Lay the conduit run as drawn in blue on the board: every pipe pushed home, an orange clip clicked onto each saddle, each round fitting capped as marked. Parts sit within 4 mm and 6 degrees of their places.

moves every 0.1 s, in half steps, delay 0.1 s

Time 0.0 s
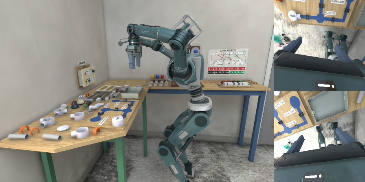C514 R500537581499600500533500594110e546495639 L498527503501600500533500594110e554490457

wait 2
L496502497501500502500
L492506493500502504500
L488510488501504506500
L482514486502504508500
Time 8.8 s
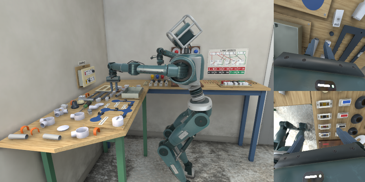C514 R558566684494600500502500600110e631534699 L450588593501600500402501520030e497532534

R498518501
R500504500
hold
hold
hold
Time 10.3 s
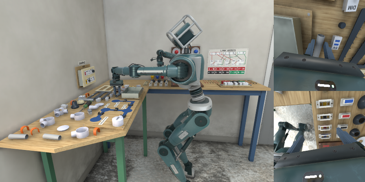C514 R558568684494600500503500600110e631535699 L455601601500600500405500531030e498539539

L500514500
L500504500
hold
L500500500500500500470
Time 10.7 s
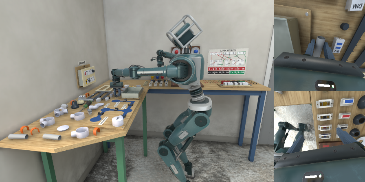C514 R558568684494600500503500600110e631535699 L456603601500600500405500531030e498540539

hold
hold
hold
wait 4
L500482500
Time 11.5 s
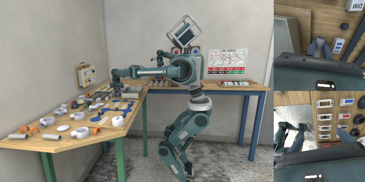C514 R558568684494600500503500600110e631535699 L456603601500600500405500531023e498540539

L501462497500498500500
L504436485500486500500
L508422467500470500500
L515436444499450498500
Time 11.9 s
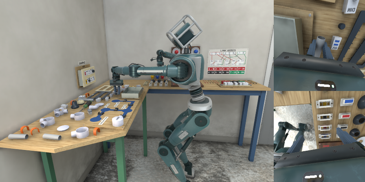C514 R558568684494600500503500600110e631535699 L456593599500600500403500524023e496533533

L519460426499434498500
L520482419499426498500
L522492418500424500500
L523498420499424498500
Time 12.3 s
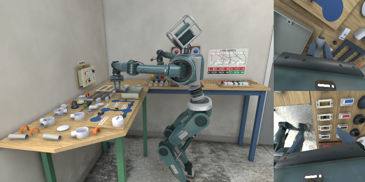C514 R558568684494600500503500600110e632535699 L460585583500600500403500475023e495530513

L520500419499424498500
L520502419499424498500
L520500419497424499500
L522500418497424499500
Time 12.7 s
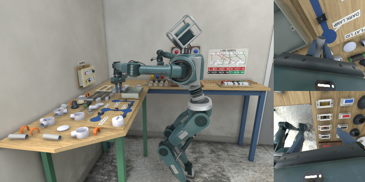C514 R558568684494600500503500600110e632535699 L464585566500600500432500427023e498529495

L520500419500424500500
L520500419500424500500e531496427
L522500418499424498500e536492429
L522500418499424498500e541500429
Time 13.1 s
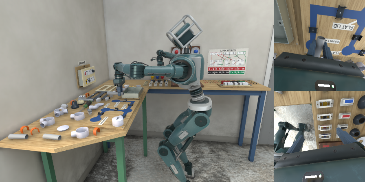C514 R558568684494600500503500600110e632535699 L469585548500600500481500402023e505528478

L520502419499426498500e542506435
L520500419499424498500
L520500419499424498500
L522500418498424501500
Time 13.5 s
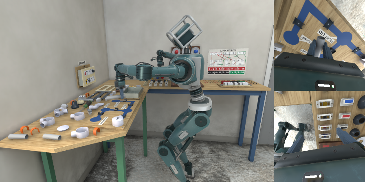C514 R558568684494600500503500600110e631535699 L473585530500600500537500407023e515530464

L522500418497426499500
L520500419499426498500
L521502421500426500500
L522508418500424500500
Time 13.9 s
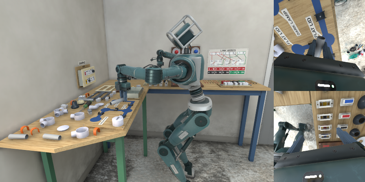C514 R558568684494600500503500600110e631535699 L477585512500600500581500441023e528533452

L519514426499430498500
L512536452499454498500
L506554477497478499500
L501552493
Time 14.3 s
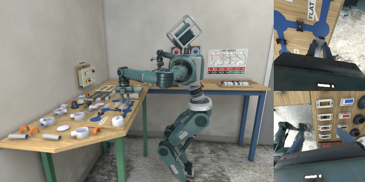C514 R558568684494600500503500600110e631535699 L481591499500600500598500479023e536536447

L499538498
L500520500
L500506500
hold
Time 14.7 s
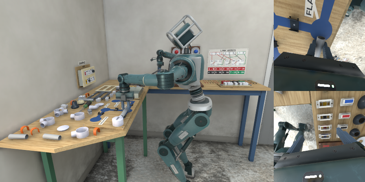C514 R558568684494600500503500600110e631535699 L481598499500600500598500480023e536536447

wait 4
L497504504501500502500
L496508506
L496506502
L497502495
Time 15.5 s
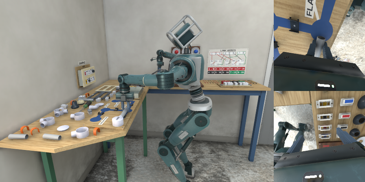C514 R558568684494600500503500600110e631535699 L481599500500600500598500480023e536537448

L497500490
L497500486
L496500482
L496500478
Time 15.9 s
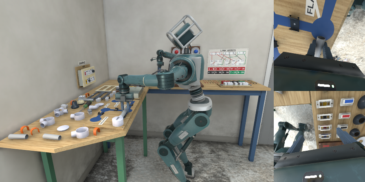C514 R558568684494600500503500600110e631535699 L480599498500600500598500480023e537537447

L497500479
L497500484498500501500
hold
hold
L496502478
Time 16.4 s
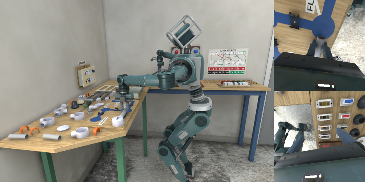C514 R558568684494600500503500600110e631535699 L480599497500600501598500479023e538537447

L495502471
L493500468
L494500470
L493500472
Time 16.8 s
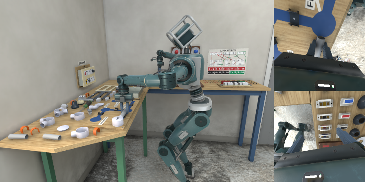C514 R558568684494600500503500600110e631535699 L479599494500600501598500479023e539537446

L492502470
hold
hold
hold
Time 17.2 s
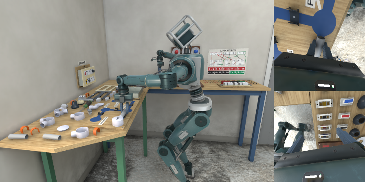C514 R558568685494600500503500600110e631535699 L479599494500600502598500479023e539537446

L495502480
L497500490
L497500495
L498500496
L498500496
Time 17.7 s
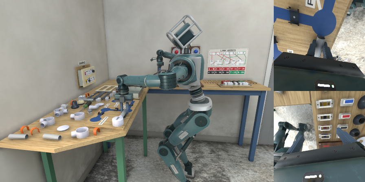C514 R557568684494600500502500600110e631535699 L479599494500600502598501479023e539537446

L498500496496498502513
hold
hold
hold
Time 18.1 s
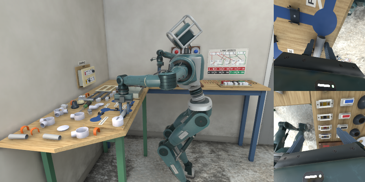C514 R558568684494600500502500600110e631535699 L479599494499600500598501480036e539537446

hold
hold
L502486499
L500468500
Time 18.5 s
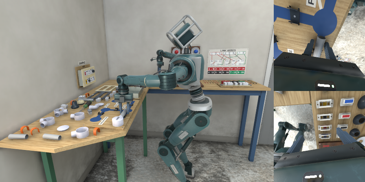C514 R558568684494600500503500600110e631535699 L479598494499600500598501480036e539537446

L500446500
L498434501
L500444500
L500464500
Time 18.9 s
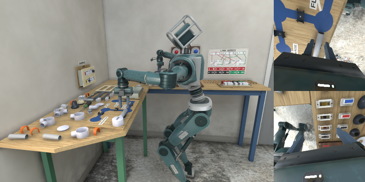C514 R558568684494600500503500600110e631535699 L479585494499600500598501480036e539536446

L500484500
hold
hold
hold
B503502499
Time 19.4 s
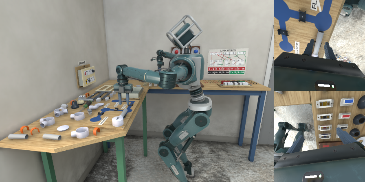C514 R558568684494600500503500600110e631535699 L479583494499600500598501480036e539536446

B510507496
B521514493
B532521489
L497502499502500499500 B541526486
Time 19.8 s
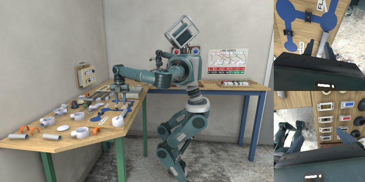C514 R551568683494600500505500600110e625535696 L468583494499600500597501478036e527536445

B547529483
B551532482
B551533482
L497502499 B548531483
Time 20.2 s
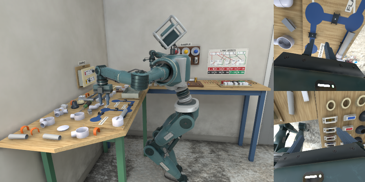C514 R532568680494600501510500600110e607535689 L440583495499600501596501473036e496536444

B542527485
B535522488
B526516491
B515510494
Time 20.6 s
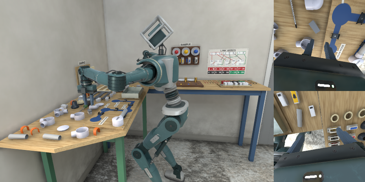C514 R518568678494600501514500599110e593535685 L419584498499600501595501469036e473536444

hold
R504500500500500500500
hold
hold
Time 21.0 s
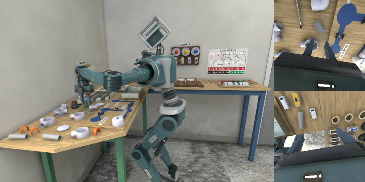C514 R518568678494600501514500599110e592535684 L418583498499600501595501469036e472536444

hold
hold
L486500507500496500509
L469500513500492500500
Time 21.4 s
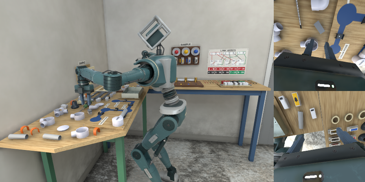C514 R518568678494600501514500599110e592535684 L416583498499600501595501470042e471535444

L443500524500486500500
L422500531500480500500
L409500538498476501500
L406500539498476501500
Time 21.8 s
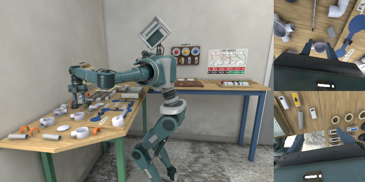C514 R518568678494600501514500599110e592535684 L401583505499600500599501483045e458534454

L405498538500476500500
L405500538500474500500
L406500539498474501500e441488593
L408500539499476503500
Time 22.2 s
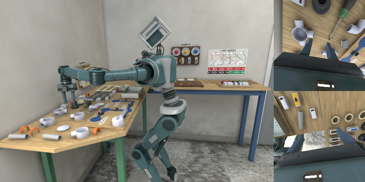C514 R517568678494600501514500599110e592535684 L381584513500600500600500502045e445533472

L415502535499478503500
L425508530498482501500
L446512522501488502500
L472520511501494502500
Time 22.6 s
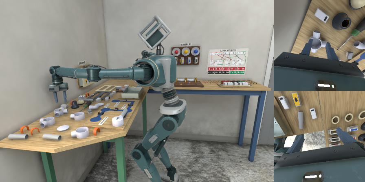C514 R517568678494600501514500599110e592535684 L366585520500600499599500515045e437533494

L489518501
L496508500498498501500
hold
L500500500
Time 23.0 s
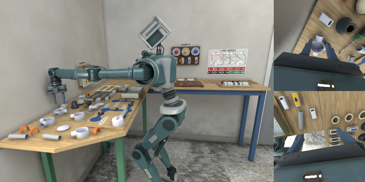C514 R518568678494600501514500599110e592535684 L364587520500600499599501516045e436534497

hold
hold
hold
L500514500
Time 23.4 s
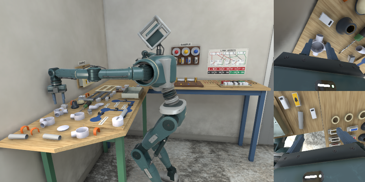C514 R518568678494600501514500599110e592535684 L364587520499600499599501516045e436534497

L500530500
L500550500
L501560502
L501552502
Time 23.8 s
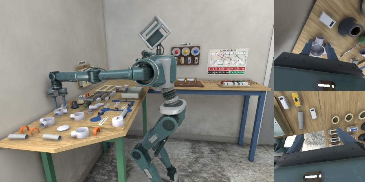C514 R518568678494600501514500599110e592535684 L364597520500600499599501516045e436538497

L500534500
L500516500
hold
L500500500
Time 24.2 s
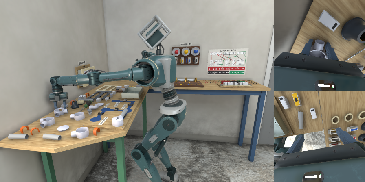C514 R518568678494600501514500599110e592535684 L364602520500600499599501516045e436540497

L499500498500500500460
L499500498500500500460
L500500500500500500460
L501500502500500500464
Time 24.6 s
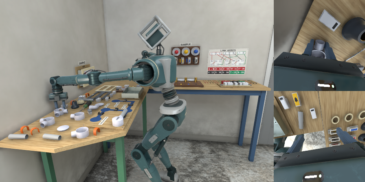C514 R518568678494600501514500599110e592535684 L364602520500600499599501516029e436540497

hold
hold
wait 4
L500480500
L500458500
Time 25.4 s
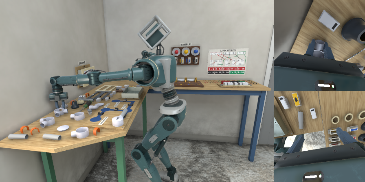C514 R517568678494600501514500599110e592535684 L364600520500600499599501516029e436540497

L500430500
L500414500
L501426502
L501454502
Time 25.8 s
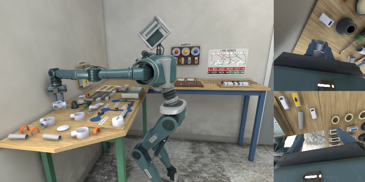C514 R518568678494600501514500599110e592535684 L364585520499600499599501517029e436532497

L500478500
hold
hold
hold
B499500503
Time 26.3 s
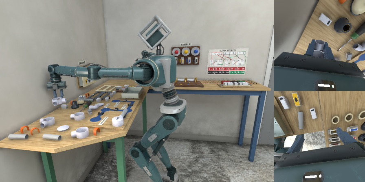C514 R518568678494600501514500599110e592535684 L364582520499600499599501516029e436531497

B497502513
B495504528
B492506543
B490508555
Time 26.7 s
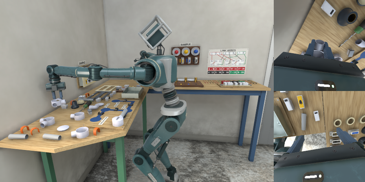C514 R510568673494600501506500600110e584535685 L369582504500600498597501524029e442531487

B488510564
B487511570
B486511574
B487510574
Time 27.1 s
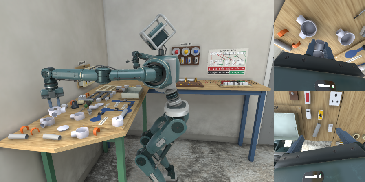C514 R490568656494600499486500599110e560535683 L386582462500600499590501543029e462531460

B487510570
B488509563
B490508555
B493506543
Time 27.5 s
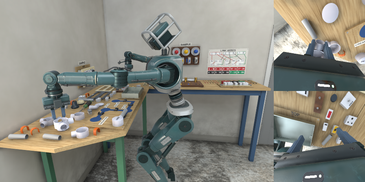C514 R475568637494600498467500594110e538535677 L410582427500600499580501560029e485531439

B495504529
B497502514
hold
hold
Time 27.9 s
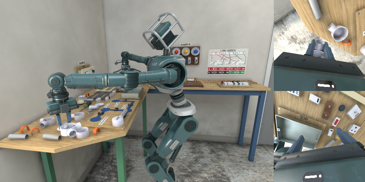C514 R471568631494600498462500593110e532535675 L418582418500600499577501564029e492531434

hold
hold
L507500510500512500500
L514500520500526500500
